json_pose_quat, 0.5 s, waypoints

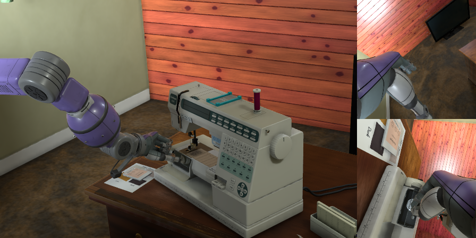R 442 -574 83, 60 -62 -50, 72 69 0, 0, tips 14 40 123, 19 51 125, 6 44 68, -10 42 60. L 419 -15 528, 0 0 -100, -100 0 0, 96, tips 15 12 123, 21 -106 124, 4 -106 125, -13 -107 122. Camera -718 -1567 851, 71 59 -39, 62 -78 -7
{"right": {"position": [0.442, -0.574, 0.083], "rotation": [0.459, 0.340, 0.798, -0.195], "gripper": 0.000, "thumb": [0.014, 0.040, 0.123], "index": [0.019, 0.051, 0.125], "middle": [0.006, 0.044, 0.068], "ring": [-0.010, 0.042, 0.060]}, "left": {"position": [0.419, -0.015, 0.528], "rotation": [0.000, 0.707, -0.707, 0.000], "gripper": 0.096, "thumb": [0.015, 0.012, 0.123], "index": [0.021, -0.106, 0.124], "middle": [0.004, -0.106, 0.125], "ring": [-0.013, -0.107, 0.122]}}

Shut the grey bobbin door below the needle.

{"right": {"position": [0.380, -0.558, 0.100], "gripper": 0.033, "thumb": [0.014, 0.014, 0.124], "index": [0.016, 0.079, 0.126], "middle": [0.006, 0.044, 0.074], "ring": [-0.010, 0.040, 0.065]}, "left": {"position": [0.420, -0.016, 0.528]}}
